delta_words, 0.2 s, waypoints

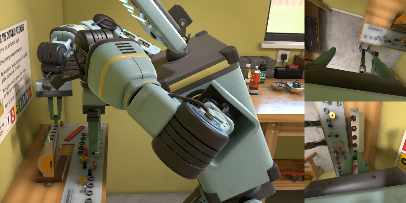R -303 432 1024, -1 100 1, -96 0 -27, 12. L -119 341 705, -1 100 0, -11 0 99, 110. Base. Camera 608, 2 34 94, 100 -4 0

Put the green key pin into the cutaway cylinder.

R left 1 down 9 away 1 tipaway 0 close 12 L right 0 B500500500
